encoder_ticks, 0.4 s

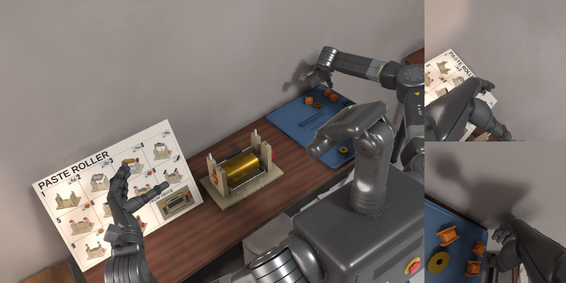R joints 108 48 -111 64 62 -64 34, 648 -498 66, -12 -39 -91, 96 -29 0, 36, tips 15 21 125, 21 72 126, 4 73 125, -12 73 121, -28 75 110. L joints 37 38 54 129 87 -92 87, 355 365 361, 47 -88 6, -88 -47 -3, 96, tips 15 12 123, 21 -106 124, 4 -106 125, -13 -107 122, -28 -104 102. Torso joints 225. Base. Camera -253 456 1002, 66 -30 -69, -51 -85 -11
3279,2598,789,2774,2751,1321,2437,36,15,21,125,21,72,126,4,73,125,-12,73,121,-28,75,110,2467,2478,2658,3515,3035,1006,3032,96,15,12,123,21,-106,124,4,-106,125,-13,-107,122,-28,-104,102,225,0,0,2048

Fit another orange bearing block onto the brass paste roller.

3288,2590,773,2756,2789,1327,2426,36,15,21,125,21,72,126,4,73,125,-12,72,121,-28,75,110,2469,2479,2658,3515,3036,1007,3034,96,15,12,123,21,-106,124,4,-106,125,-13,-107,122,-28,-104,102,224,0,0,2048
